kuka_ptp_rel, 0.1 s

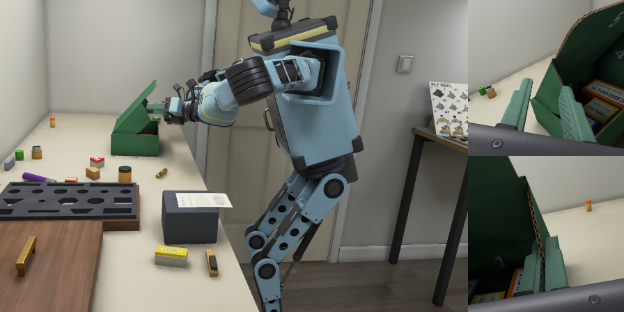R joints 83 38 -95 118 -28 -76 97, 560 -114 114, 99 12 -9, 12 -99 2, 2. L joints 114 57 -123 134 -32 -52 90, 501 140 172, 86 -50 -11, -50 -77 -41, 31. Torso joints 447. Base. Camera 397 1507 434, -12 -95 -28, -99 10 9

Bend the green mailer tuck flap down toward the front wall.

R: PTP_REL {A1 0.13, A2 0.03, A3 0.07, A4 0.15, A5 0.08, A6 -0.08, A7 -0.12}
R: GRIP(0.0)
L: PTP_REL {A1 5.23, A2 1.09, A3 -1.46, A4 -1.30, A5 0.95, A6 9.46, A7 -1.99}
